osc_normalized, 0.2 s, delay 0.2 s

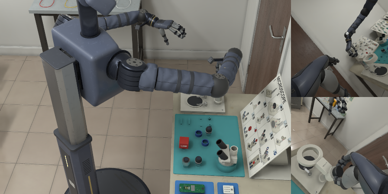R 634 -219 970, 0 -1 -100, 56 83 -1, 28, tips 15 26 124, 23 68 125, 6 69 125, -10 40 64, -21 39 58. L 629 108 1031, 22 -61 -76, -19 74 -65, 96, tips 15 12 123, 21 -106 124, 4 -106 125, -13 -107 122, -28 -104 102. Base. Camera -678 -1184 2255, 48 57 -66, 75 -66 -3

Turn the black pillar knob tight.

[-0.002, -0.002, 0.000, 0.007, 0.001, -0.393, 0.73, -0.001, -0.011, 0.006, 0.000, 0.000, 0.000, 0.000, 0.000, 0.000, 0.000, 0.000, -0.009, -0.002, -0.001, -0.006, 0.000, 0.000, 0.000, 0.000, 0.000, 0.000, -1.00, 0.000, 0.000, 0.000, 0.000, 0.000, 0.000, 0.000, 0.000, 0.000, 0.000, 0.000, 0.000, 0.000, 0.000, 0.000, 0.000, 0.000, 0.000]
